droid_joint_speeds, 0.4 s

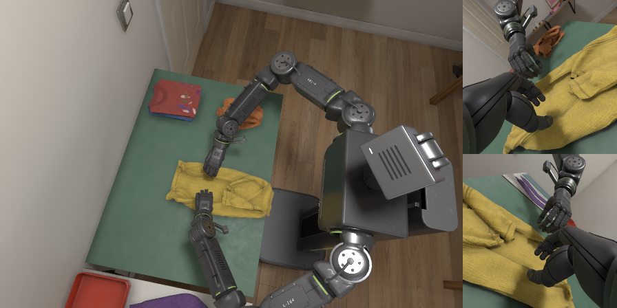R joints 77 45 -106 98 117 -25 -53, 477 -65 68, 4 21 -98, 17 96 21, 26, tips 13 20 104, 18 58 105, 4 59 105, -10 59 102, -23 61 91. L joints 66 46 -92 98 107 -33 -49, 479 66 67, 3 -21 -98, -17 96 -21, 26, tips 13 -20 104, 18 -59 105, 3 -59 106, -11 -59 102, -23 -61 92. Torso joints 726. Base. Camera 422 274 1155, 1 -36 -93, -98 -19 7

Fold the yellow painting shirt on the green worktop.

[0.12, -0.13, -0.19, -0.03, -0.18, -0.03, 0.22, 0.68, 0.000, 0.000, 0.000, 0.000, 0.000, 0.000, 0.000, 0.000, 0.000, 0.000, 0.000, 0.000, 0.000, 0.000, 0.000, 0.09, -0.07, -0.14, 0.00, -0.20, -0.07, 0.18, 0.68, 0.000, 0.000, 0.000, 0.000, 0.000, 0.000, 0.000, 0.000, 0.000, 0.000, 0.000, 0.000, 0.000, 0.000, 0.000, 0.000, 0.000, 0.000, 0.000]
